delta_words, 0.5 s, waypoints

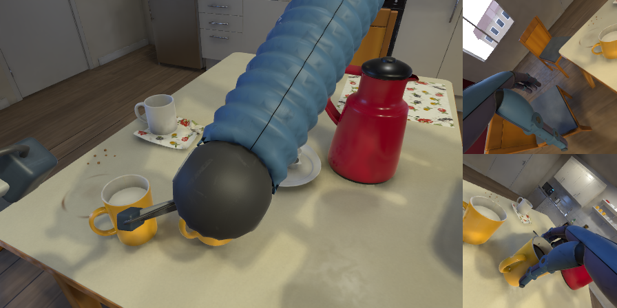R -37 358 365, -2 95 31, -6 -31 95, 83, tips 15 -3 144, 24 95 142, 6 96 143, -11 92 138. L -221 245 85, 0 100 0, 90 0 -44, 116, tips 15 27 139, 23 -111 142, 6 -111 142, -10 -112 137. Camera 480, -1 59 81, 100 2 0

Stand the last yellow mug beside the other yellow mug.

R left 2 down 26 near 43 tipaway 0 close 15t502536503i498474498m500485498r500495500 L away 1 tipaway 0
